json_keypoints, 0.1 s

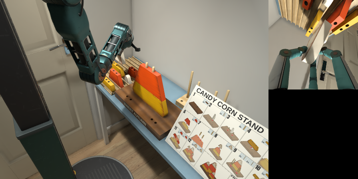R 394 337 226, -12 64 -76, -99 -13 5, 23, tips 0 -28 152, 14 8 151, -14 8 150. Base. Camera -55 -629 780, 39 67 -63, 86 -51 -2
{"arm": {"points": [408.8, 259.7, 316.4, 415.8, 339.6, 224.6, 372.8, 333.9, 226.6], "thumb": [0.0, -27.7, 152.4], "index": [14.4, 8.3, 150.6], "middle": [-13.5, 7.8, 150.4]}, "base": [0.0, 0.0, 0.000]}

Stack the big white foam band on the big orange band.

{"arm": {"points": [412.7, 215.5, 343.1, 412.6, 294.6, 251.7, 384.6, 290.6, 252.7], "thumb": [0.0, -10.9, 145.5], "index": [10.8, -1.7, 147.1], "middle": [-11.6, -2.2, 147.8]}}
